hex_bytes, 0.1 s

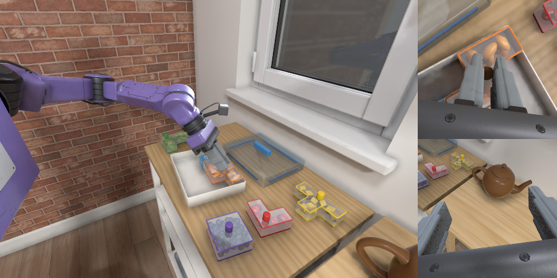R 122 107 -119, 46 37 80, 87 -35 -34, 94. L 38 358 467, 56 81 -18, -31 0 -95, 15. Base. Camera 425, 0 51 86, 100 1 0

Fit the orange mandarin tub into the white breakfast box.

8008008008008008000007F57FE80C800800800FFF800800800
